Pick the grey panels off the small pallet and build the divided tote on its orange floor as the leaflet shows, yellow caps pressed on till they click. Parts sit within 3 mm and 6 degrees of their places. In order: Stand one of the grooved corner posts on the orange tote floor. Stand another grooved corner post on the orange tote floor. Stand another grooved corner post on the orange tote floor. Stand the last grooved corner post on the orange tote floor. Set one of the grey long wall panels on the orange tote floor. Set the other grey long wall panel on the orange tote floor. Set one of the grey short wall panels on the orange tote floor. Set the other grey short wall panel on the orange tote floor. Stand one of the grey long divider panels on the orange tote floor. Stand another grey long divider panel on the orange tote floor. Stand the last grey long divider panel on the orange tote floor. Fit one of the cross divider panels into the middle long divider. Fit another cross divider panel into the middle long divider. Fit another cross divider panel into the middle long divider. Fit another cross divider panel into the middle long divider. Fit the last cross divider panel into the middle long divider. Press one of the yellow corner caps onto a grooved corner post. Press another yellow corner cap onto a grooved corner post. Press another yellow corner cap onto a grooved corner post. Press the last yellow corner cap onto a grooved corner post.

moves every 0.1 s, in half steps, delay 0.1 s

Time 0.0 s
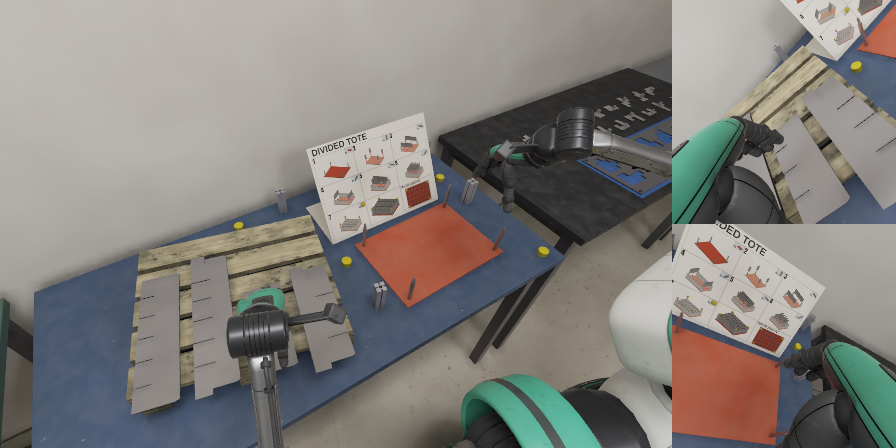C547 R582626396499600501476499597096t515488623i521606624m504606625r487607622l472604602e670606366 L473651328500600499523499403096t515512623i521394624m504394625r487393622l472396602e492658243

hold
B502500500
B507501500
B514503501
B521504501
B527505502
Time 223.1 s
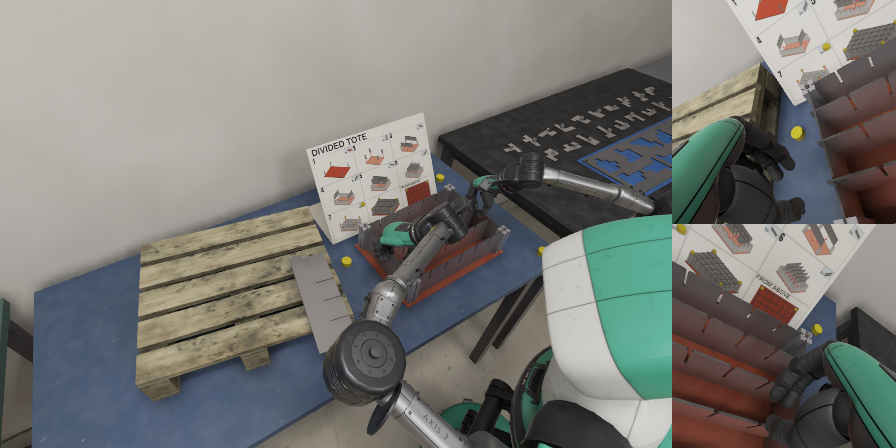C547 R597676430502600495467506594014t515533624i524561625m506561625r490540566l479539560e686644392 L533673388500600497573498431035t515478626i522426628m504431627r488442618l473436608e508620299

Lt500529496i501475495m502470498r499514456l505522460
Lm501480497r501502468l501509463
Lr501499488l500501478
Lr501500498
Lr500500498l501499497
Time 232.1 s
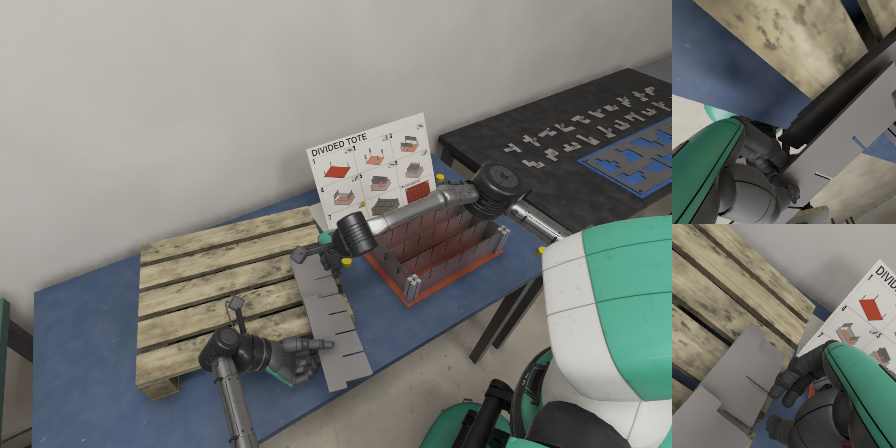C547 R498665373503600494463507593014t515533624i524561626m506561625r490540566l479539560e582624393 L492676331597503523503400502000t516460624i524446625m505449624r490458557l478459552e491647248

R566516591500502500500 L500466546490492531500
R566516591 L502470547489490533500
R566516591500502500500 L503472548488490534500
R567516590501502498500 L505472549488490534500t500484493r500499499
R567516590501502498500 L506474547486490533500
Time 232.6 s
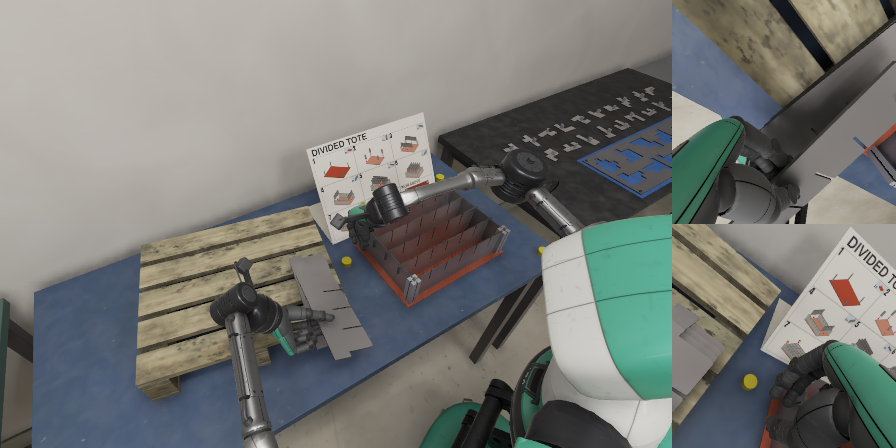C547 R515669397502600494464507593014t515533624i524561626m506561625r490540566l479539560e603627408 L492669342591530528528405512000t516460624i524446625m506448624r490458556l478459551e490639255

R566516591 L505476544486490533500
R566516591500502500500 L506478542486492533500e509458542
R566516591 L509478542486492533500e512452543
R567516590500502500500 L513478539484490532500e514460549
R569516591 L512482536484490532500e517462548
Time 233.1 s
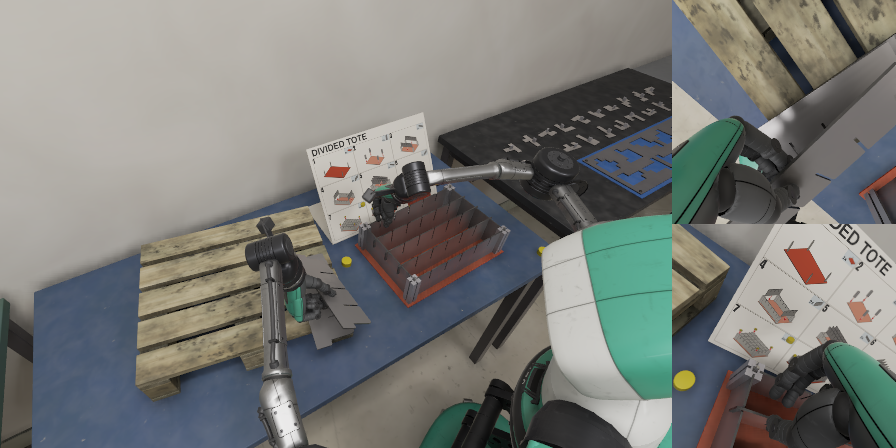C547 R532673421502600494465507594014t515533624i524561626m506561625r490540566l479539560e624632415 L493664354575559529553419527000t516460624i524446625m506448624r490457556l478459551e492628266

R566516591502504501500 L513484535484490532500
R563516585 L514486533484492532500
R541508555 L517486532483492531500
L518490530483490531500
L518492526481490531500t499484494
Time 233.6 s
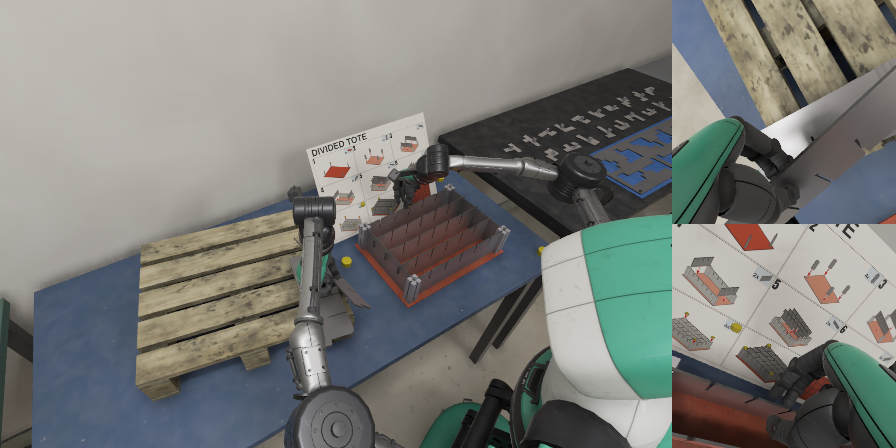C547 R548677442502600494467506594014t515533624i524561626m506561625r490540566l479539560e641635415 L495661363553582523570442543000t516460624i524446625m506448624r490457556l478459551e498619279

L519496524481490531500e541466555
L520496525481492531500e549460559
L521496523481492531500e550470555
L521500521479490530500e549488559
L520500522479490530500
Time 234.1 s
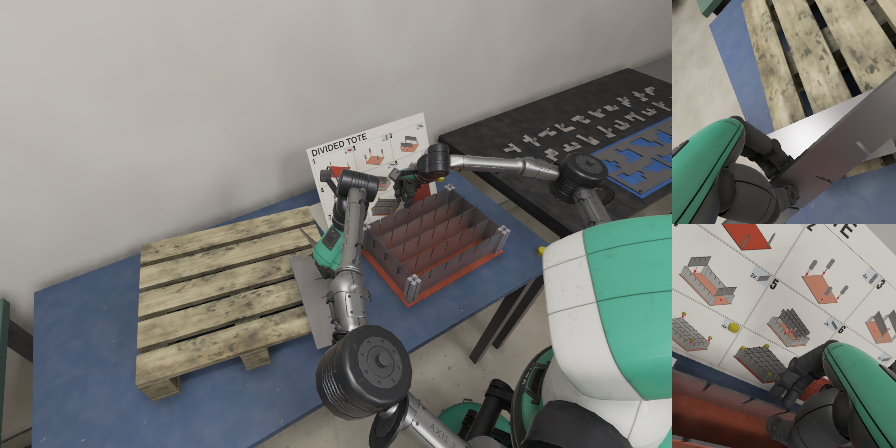C547 R548677442502600495467506594014t515533624i524561626m506561625r490540566l479539560e641635415 L499660369527596511577471556000t515460624i524447625m506448624r490457556l478459551e509611294

L520502522479492530500
L522500519480492528500
L515498510488494518500e540500536
Le519494515
hold
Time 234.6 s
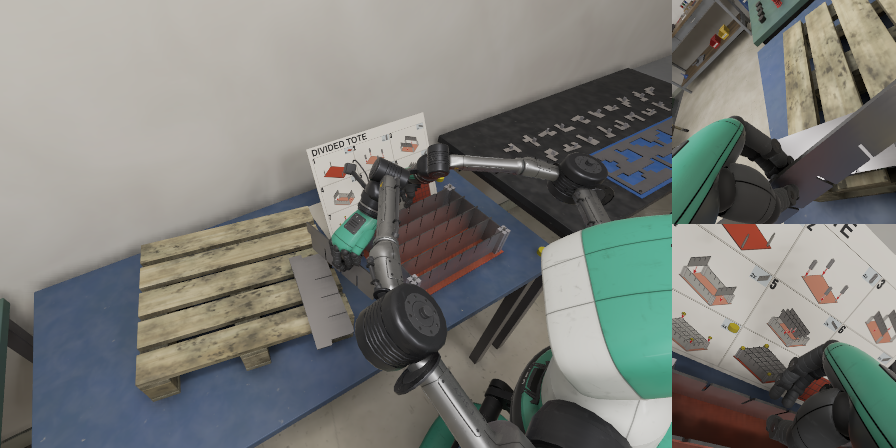C547 R548677442502600495467506594014t515533624i524561626m506561625r490540566l479539560e641635415 L503660374505600495576500565000t515460624i524447625m506448624r490457556l478459551e522612308

hold
hold
hold
L502498501 B499497499
B497489495
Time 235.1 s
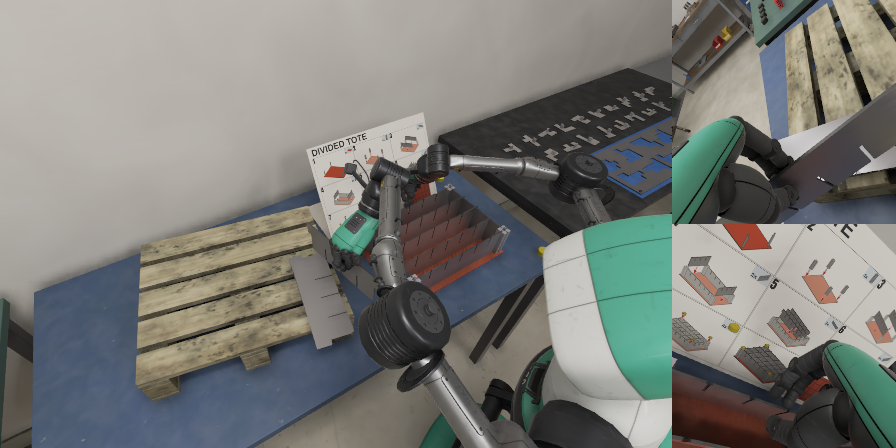C547 R548677442502600495467506594014t515533624i524561626m506561625r490540566l479539560e641635415 L503660374504600495576500565000t515460624i524447625m506448624r490457556l478459551e522611308

B494479488
B491468482
B488460478
B487455475
B487455474
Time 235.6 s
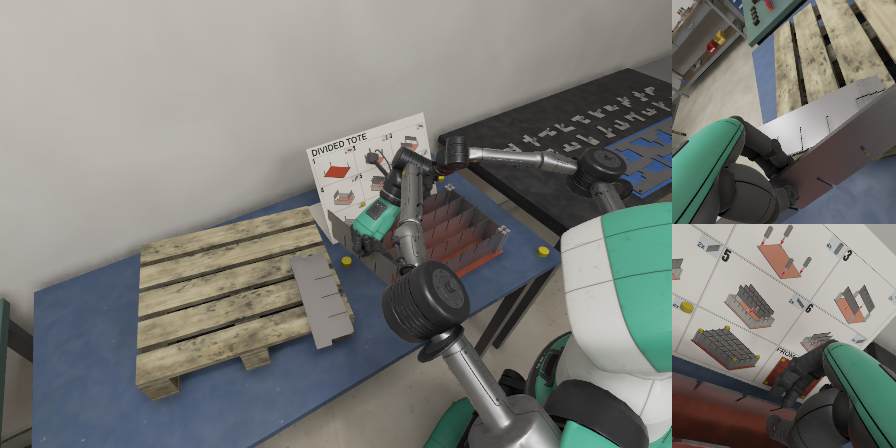C547 R565677452502600495472506596014t515533624i524561626m506561625r490540566l479539560e657635421 L517660386504600495579500561000t515460624i524447625m506448624r490457556l478459551e534611320

B487457475
B489462479
R499498497 Li498508497m500506498 B491470483
B495481489
hold
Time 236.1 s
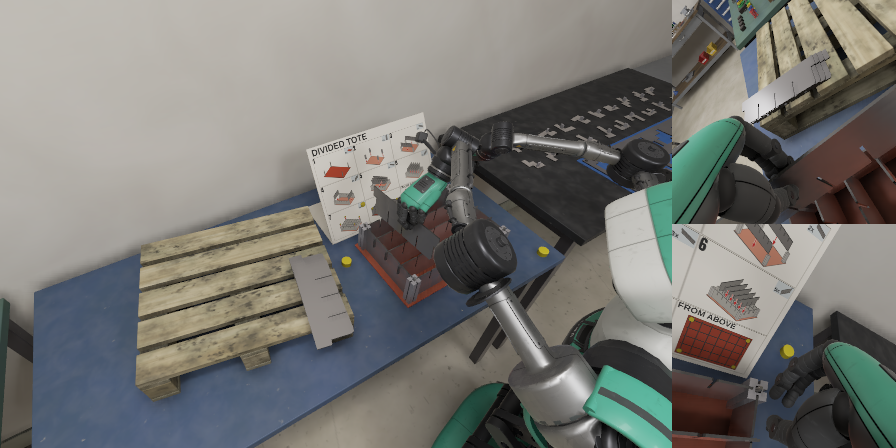C547 R597677467501600494479506598014t515533624i524561626m506561625r490540566l479539560e685635429 L544660406503600494584500555000t515460624i524447625m506448625r490457556l478459551e554611338

hold
hold
Lm499508496
hold
hold
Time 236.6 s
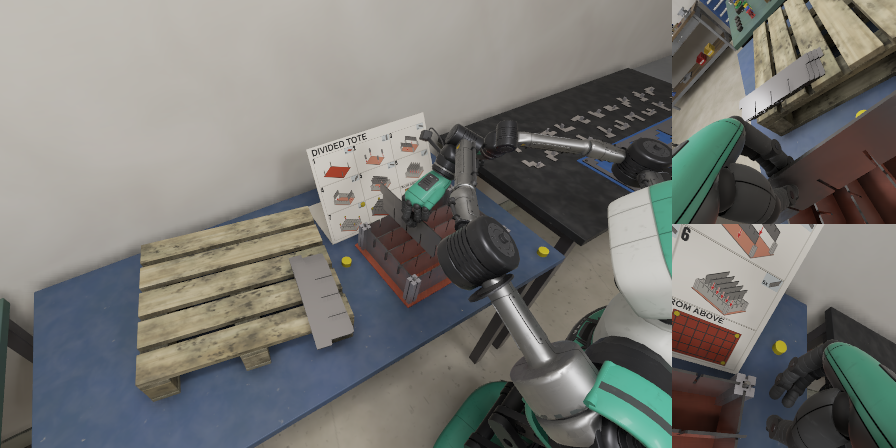C547 R599677468501600494480506598014t515533624i524561626m506561625r490540566l479539560e688635429 L545660407504600495584500554000t514460624i524447625m507447625r490457556l478459551e556611340

hold
hold
L501518498499500506500
L503536499497498510500
L504548500495498513500
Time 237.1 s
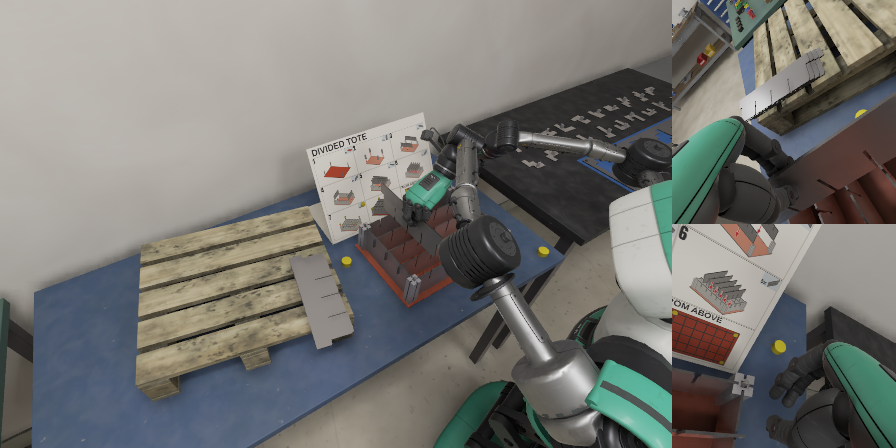C547 R599677468501600494480506598014t515533624i524561626m506561625r490540566l479539560e688635429 L546661407502600494584501554000t514460624i524447625m507447625r490457556l478459551e556612340

L502544501498498512500
L501528498498498508500
hold
hold
Lt502484494
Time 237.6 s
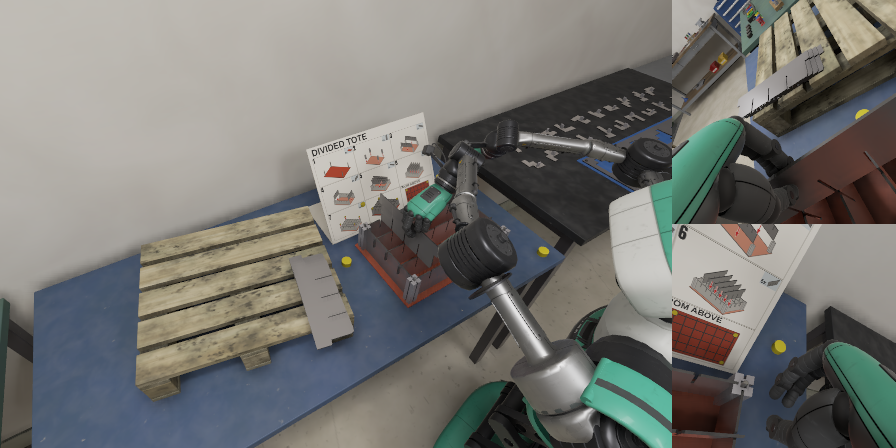C547 R599677468501600494480506598014t515533624i524561626m506561625r490540566l479539560e688635429 L546670407494599491583510555000t514460624i524447625m507447625r490457556l478459551e557616343

L500498500
hold
hold
L502498501
hold
hold
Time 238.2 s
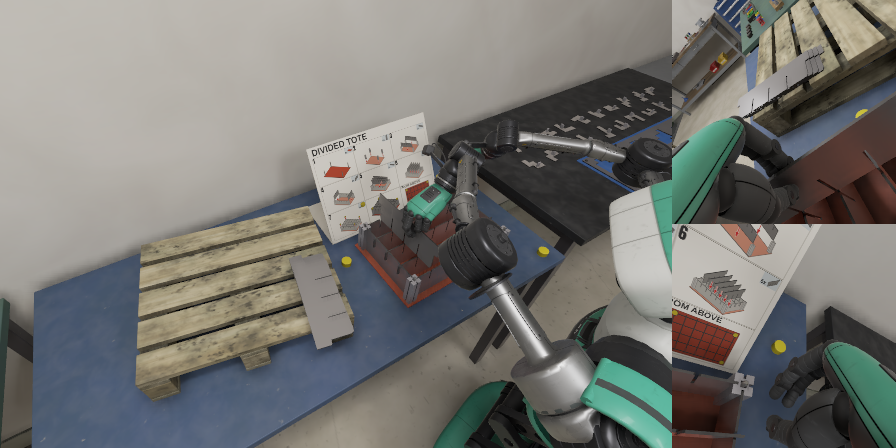C547 R599677468501600494480506598014t515533624i524561626m506561625r490540566l479539560e688635429 L546670407495599491583509555000t515460624i524447625m507447625r490457556l478459551e557616343

hold
L501506498502500501500i498507497m498508495e491508500
L501512498e490516501
L503518499501500503500e491518500
L502516501
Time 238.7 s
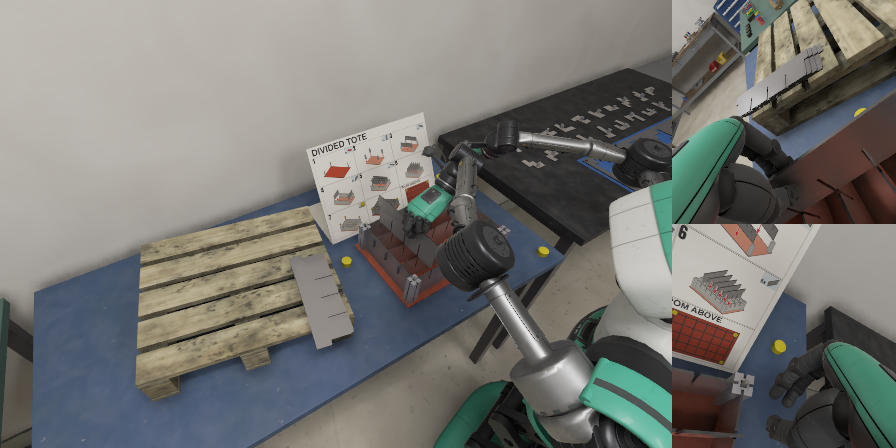C547 R599677468501600494480506598014t515533624i524561626m506561625r490540566l479539560e688635429 L546672407494599492583510555000t515460624i523447625m506447625r490457556l478459551e556618343

hold
L501502498
hold
hold
hold
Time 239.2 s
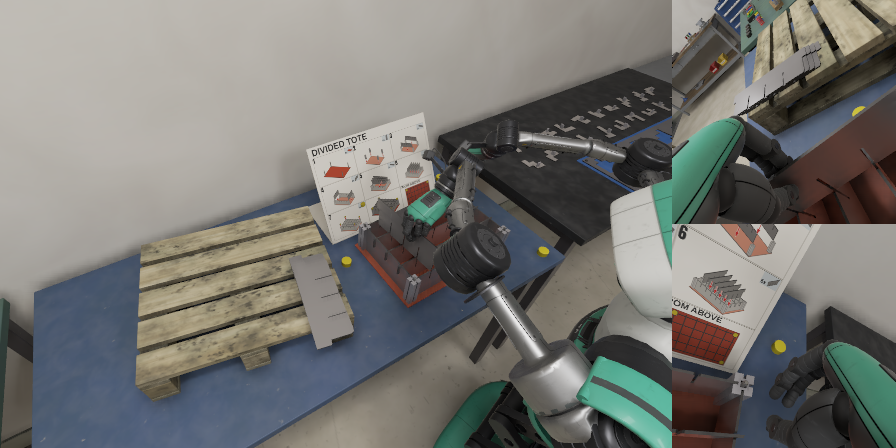C547 R599677468501600494480506598014t515533624i524561626m506561625r490540566l479539560e688635429 L546674407493599491583511555000t515460624i523447625m505447625r490457556l478459551e556619343

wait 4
L501512498503504499500
L501526498503506499500e480524496
L501534498503508499500e475534495
L500532500503506499500e480532496
L500518500502504501500
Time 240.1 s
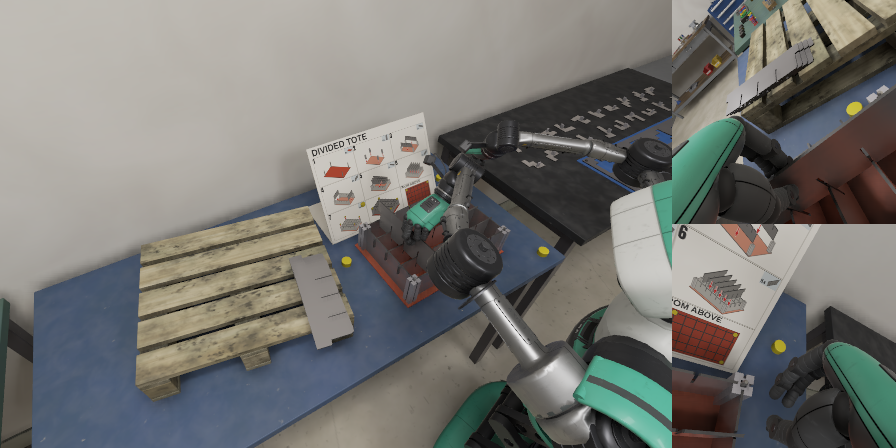C547 R600677468501600494480506598014t515533624i524561626m506561625r490540566l479539560e688635429 L546679407493600493585510552000t515460624i523447625m505447625r490457556l478459551e553623343

L500506500502502501500
L503498499
hold
hold
L500504500502500501500
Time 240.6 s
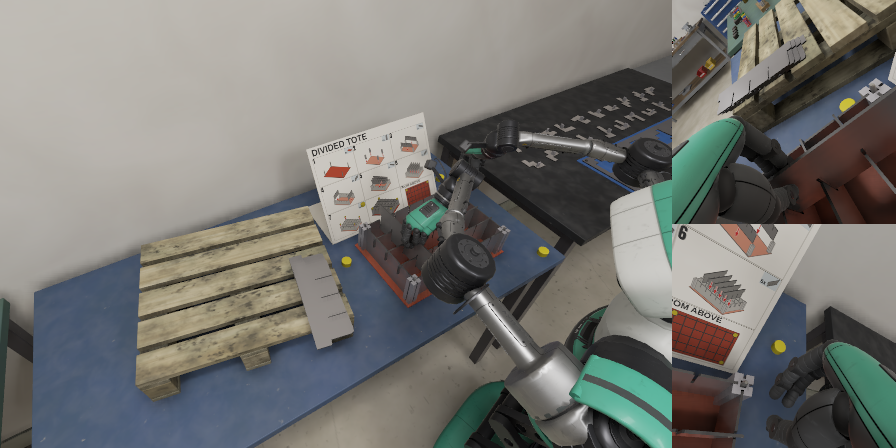C547 R599677468501600494480506598014t515533624i524561626m506561625r490540566l479539560e688635429 L546682407493600494586509551000t515460624i523447625m505447625r490457556l478459551e551625342

L500512500503500502500e492514498
L501518498e491522500
L501516498e493522501
L498508499
L500502500
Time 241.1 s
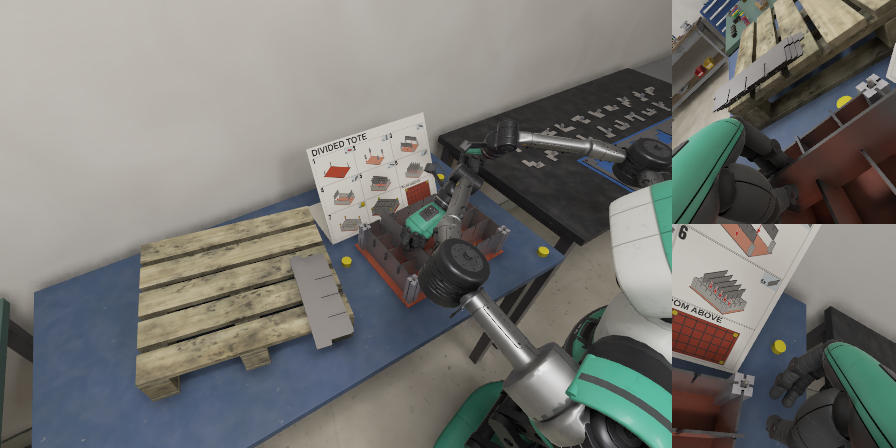C547 R599677468501600494480506598014t515533624i524561626m506561625r490540566l479539560e688635429 L546685407492600495586509551000t515460624i523447625m505447625r490457556l478459551e550629342

hold
hold
hold
L498508499
L497518498502498501500
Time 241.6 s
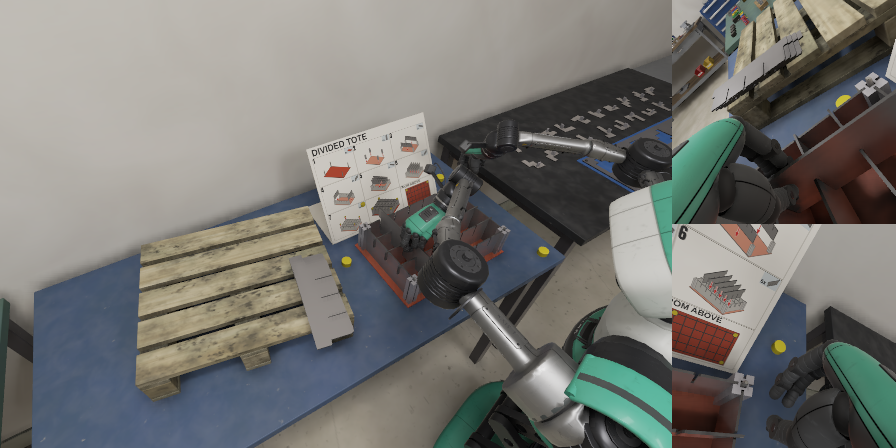C547 R599677468501600494480506598014t515533624i524561626m506561625r490540566l479539560e688635429 L546685407492600495586509551000t515460624i523447625m505447625r490457556l478459551e550629342

L497534498t501484494i498508497m500507497e495530502
L499542497e493542501
L499540497e495538502
L498526499e497526501
L498512499
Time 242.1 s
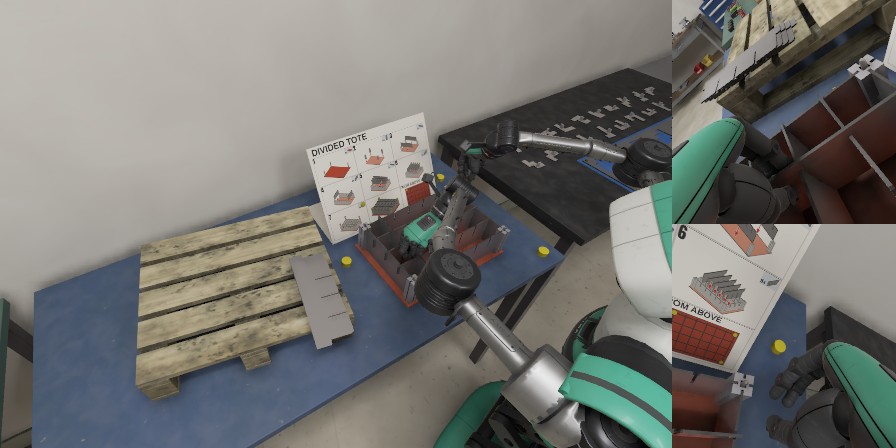C547 R600677468501600494480506598014t515533624i524561626m506561625r490540566l479539560e688635429 L546694407492600495585510552000t514461624i523447625m506448625r490457556l478459551e549636343

hold
hold
hold
L500498500
hold
hold
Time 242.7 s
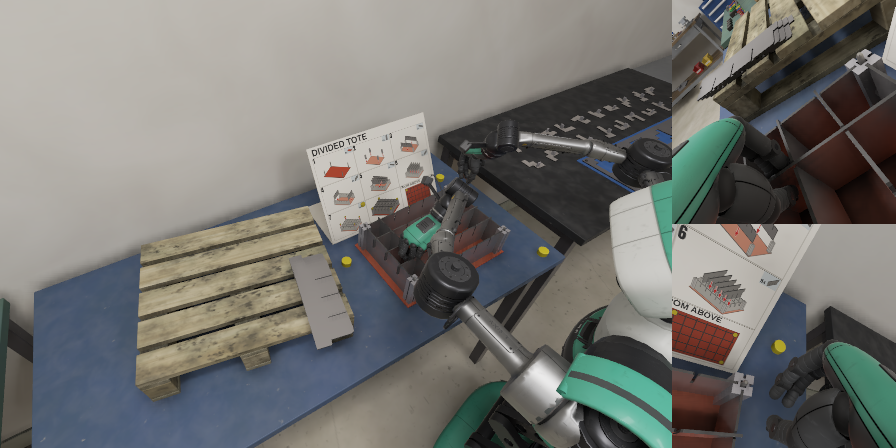C547 R599677468501600494480506598014t515533624i524561626m506561625r490540566l479539560e688635429 L546695407491600496585510552000t514461624i523447625m506448625r490457556l478459551e549638343

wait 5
Lt501484494i499507497m500506497
L500500500t501492498i500503499m500503499
L500502500t500501500i499500500m499500500
L500504500i500499500m500499500
Lt500501500i500498500m500498500
Lt500502500i500498500m500498500
Lt500503500i500497500m500497500
Li500497500
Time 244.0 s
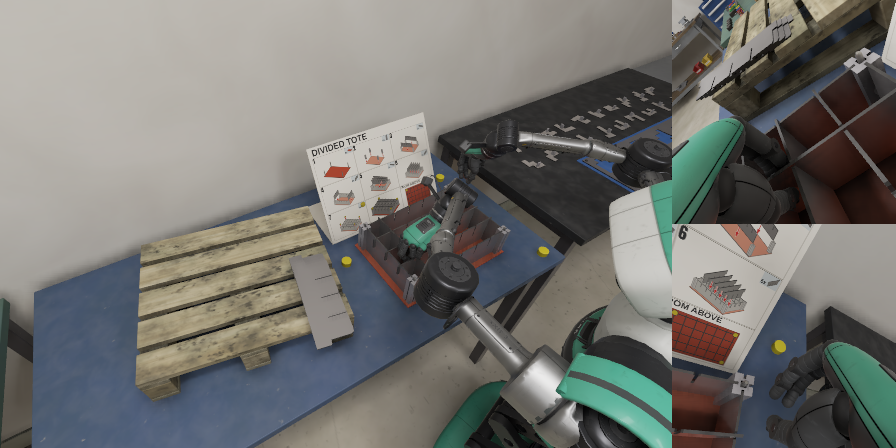C547 R599677468501600494480506598014t515533624i524561626m506561625r490540566l479539560e688635429 L546696407491600496585510552003t514463624i523445625m506445625r490457556l478459551e549638343

Lt501501500i500497500m500497500r500501502l500501503
Li501498500m500497500r500502506
L500498500m500498500r500501504l501503504
L500480500t500504500i501495500m501495500r500503504l501501504e502482501
L500452500r500502504l501501504e504458500
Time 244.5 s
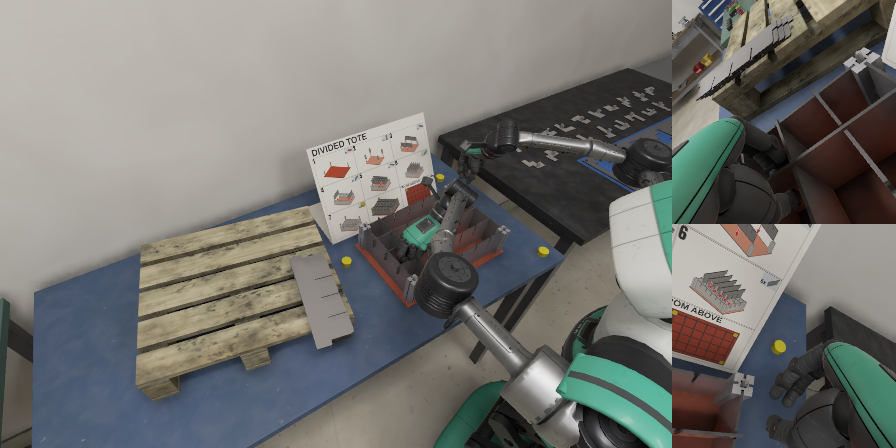C547 R599677468501600494480506598014t515533624i524561626m506561625r490540566l479539560e688635429 L546696407491600496585510552009t515465624i523441625m506441625r490459560l478460555e549638343

L500432500l500499503e506442497
L501426498m500499500r500500502l500500502e509438496
L501428498t501501500r500500502e513442498
L500428500r500499501e513446493
L500444500r500499501e510462494
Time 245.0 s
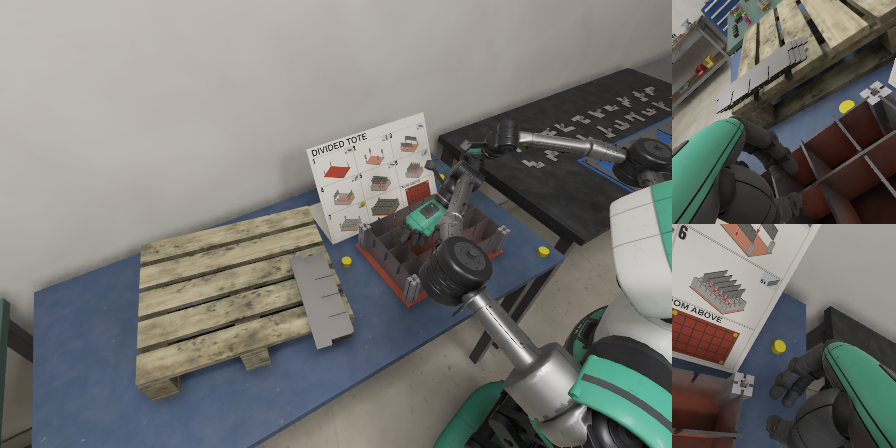C547 R600677468501600494480506598014t515533624i524561626m506561625r490540566l479539560e688635429 L546680407492600496585509552017t515469624i524437625m506437625r490461565l479461559e551625342

Le506480497
L501494498
L500500500
hold
B501505502
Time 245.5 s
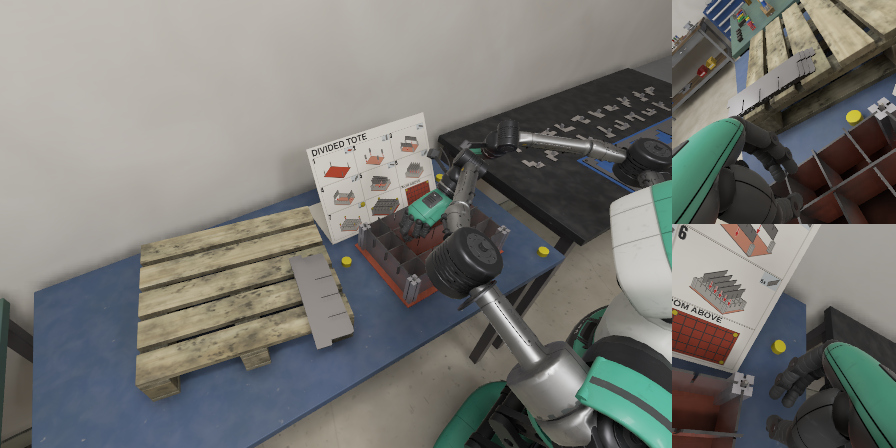C547 R599677468501600494480506598014t515533624i524561626m506561625r490540566l479539560e688635429 L546673407492600496585509552018t515470624i524437625m506437625r490460566l479461559e552620341

B505516509
B509531517
B512544523
B514553527
B515555529
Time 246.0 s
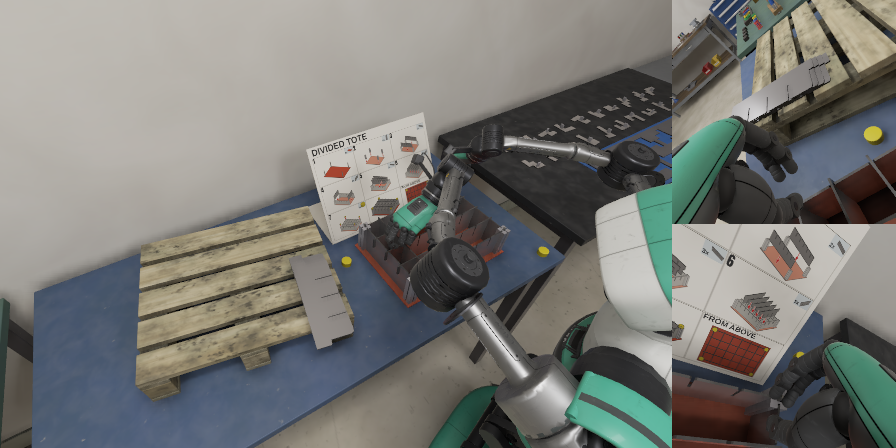C547 R583677461501600494476506597014t515533624i524561626m506561625r490540566l479539560e673635426 L532673398491600496583510555018t515470624i524437625m506437625r490460566l479461559e541620332

B514552528
B511544523
B508531516
B504515508
hold
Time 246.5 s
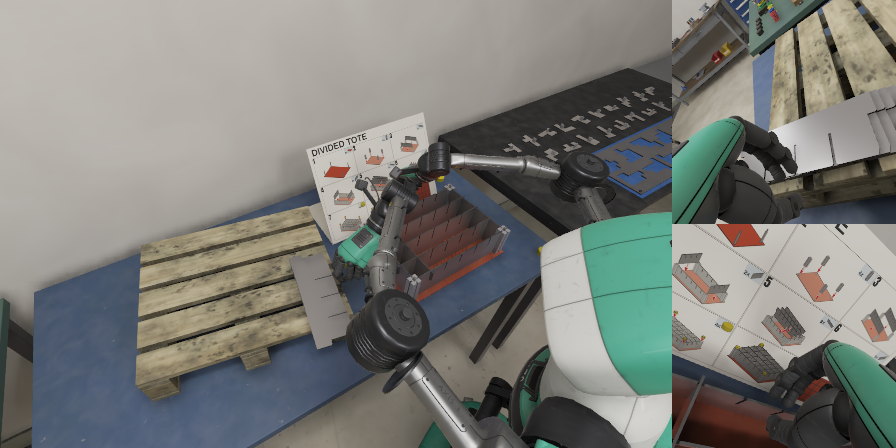C547 R547677442503600495468506595014t515533624i524561626m506561625r490540566l479539560e641635415 L502673374493600496578508562018t515470624i524437625m506437625r490460566l479461559e517620310

hold
hold
hold
hold
hold
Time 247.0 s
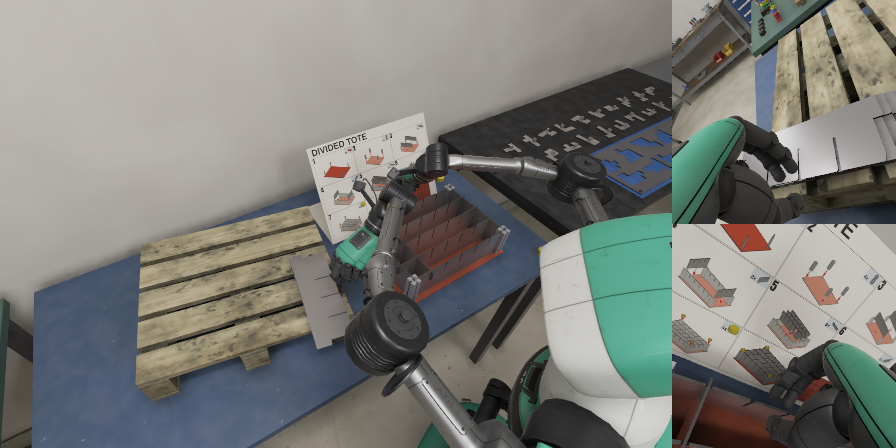C547 R547677442502600495468506594014t515533624i524561626m506561625r490540566l479539560e640635415 L502673374492600495578509562018t515470624i524437625m506437625r490460566l479461559e516620309

hold
R470494472 L491496484506504485500t500503500i500498500m500497500
R436490442 L477496462513506473500t500505500i500496500m500495500e445480435
R415486423 L466496449517508466500t500504500i500496500e437474419
R415486423 L467498448516508463500e442484415
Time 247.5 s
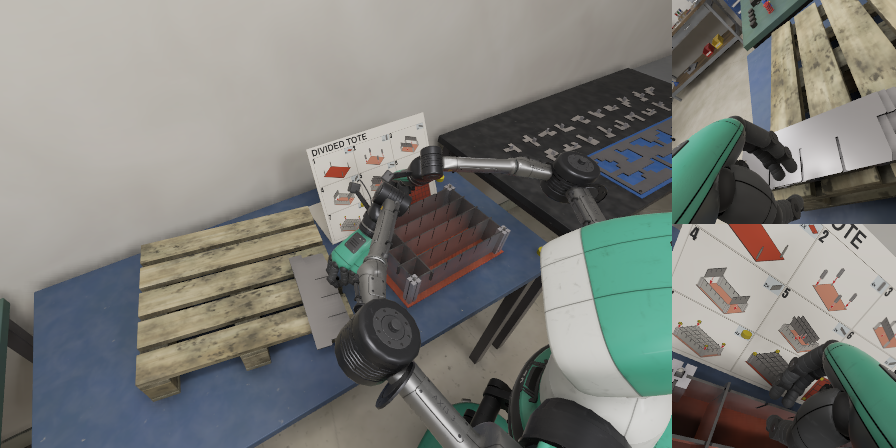C547 R541676437502600494467506594014t515533624i524561626m506561625r490540566l479539560e634634415 L500673371501600500579499561023t515472624i524435625m506434625r490460566l479461559e511618303

R420484426e448490494 L472494452516508463500e452484417
R423488428e413488484 L475496454513508464500e458492419
R421488429e408488476 L475496454515508465500e464506421
R417486427 L472496455516508463500e463516422
R417488427 L469500453516508463500
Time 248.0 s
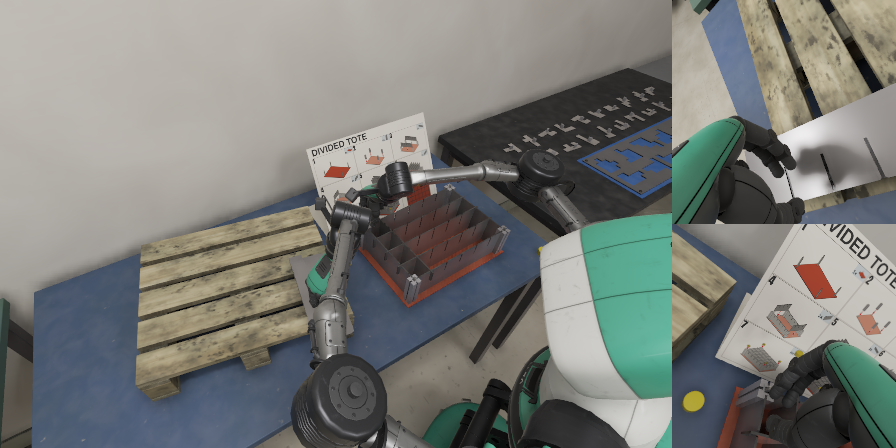C547 R520673418502600494468506594014t515533624i524561626m506561625r490540566l479539560e611631412 L494672359533594513578466552027t515474624i524432625m506432625r490460566l479461559e498615282

R420488426 L471498454515508465500
R422486427 L473498453515510465500
R423486428 L474498456515510465500
R422488430 L474500456516508463500
R427494434 L474500456516508463500
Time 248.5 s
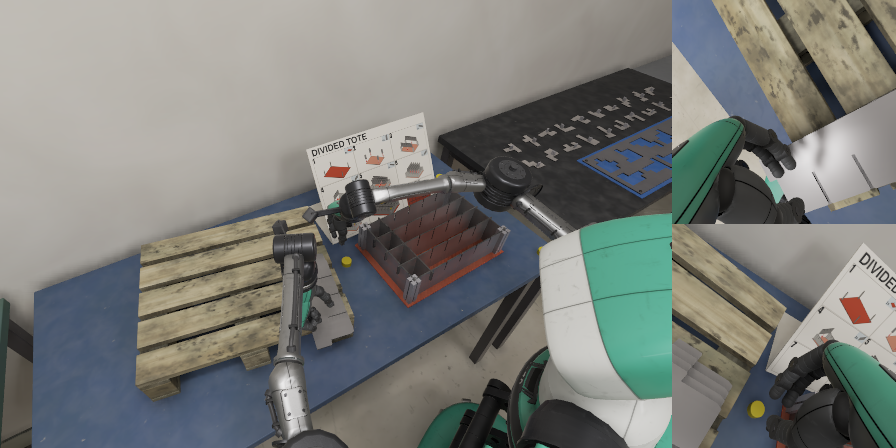C547 R499670399502600494468506594014t515533624i524561626m506561625r490540566l479539560e588628401 L488671348562576521566436539027t515474624i524432625m506432625r490460566l479461559e491623264

R442506447 L472500455515508465500
R459522463 L474500456515508465500
R477538480 L476500457515508465500
R490544490 L478500461516508468500e498520474
R497530496 L485500473510506478500
